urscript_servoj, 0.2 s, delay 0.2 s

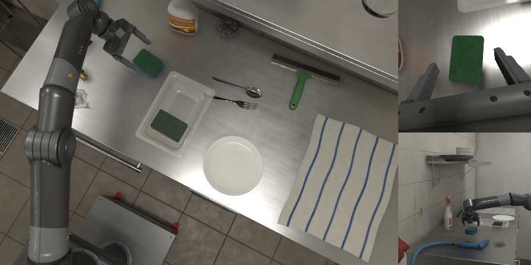R joints -21 61 0 38 -40 93 -73, 802 136 71, 8 -66 -75, -99 -12 0, 94. Camera 452 -262 1014, 20 10 -97, 45 -89 0
servoj([-0.3660, 1.0613, 0.0026, 0.6609, -0.6980, 1.6187, -1.2810])
rq_move(38)

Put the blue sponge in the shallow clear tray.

servoj([-0.3459, 1.0721, -0.0019, 0.7487, -0.6979, 1.5285, -1.2353])
